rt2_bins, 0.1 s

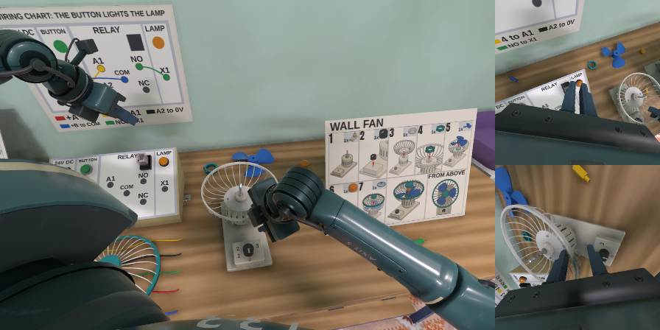R 372 204 106, 20 42 -88, -39 -79 -47, 36. L 330 544 276, 59 10 -80, 16 -99 -1, 9. Base. Head 34 41. Camera 99 48 545, 62 42 -66, 57 -82 0

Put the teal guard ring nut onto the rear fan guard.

0 127 120 138 125 126 128 171 128 128 128 128 128 128 233 128 128 128 128 128
